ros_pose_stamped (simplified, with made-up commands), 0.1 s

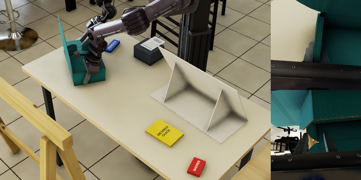R 475 -94 89, 71 2 -70, -1 100 2, 37. L 520 141 21, 37 0 -93, 1 -100 0, 9. Base. Camera 747 1657 1240, -23 -73 -65, -95 30 0
right_pose: {position: {x: 0.4753, y: -0.0941, z: 0.0885}, orientation: {x: 0.000, y: 0.923, z: 0.009, w: 0.385}}
right_gripper: {position: 0.0366}
left_pose: {position: {x: 0.5201, y: 0.1414, z: 0.0209}, orientation: {x: -0.982, y: -0.003, z: -0.187, w: 0.001}}
left_gripper: {position: 0.0095}
base: {forward: 0.0000, left: 0.0000, turn_left: 0.000}

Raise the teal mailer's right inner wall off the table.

right_pose: {position: {x: 0.4807, y: -0.1231, z: 0.1049}, orientation: {x: 0.000, y: 0.947, z: 0.012, w: 0.320}}
right_gripper: {position: 0.0604}
left_pose: {position: {x: 0.5213, y: 0.1409, z: 0.0172}, orientation: {x: -0.980, y: -0.005, z: -0.199, w: 0.002}}
left_gripper: {position: 0.0074}
base: {forward: -0.0001, left: 0.0000, turn_left: 0.000}
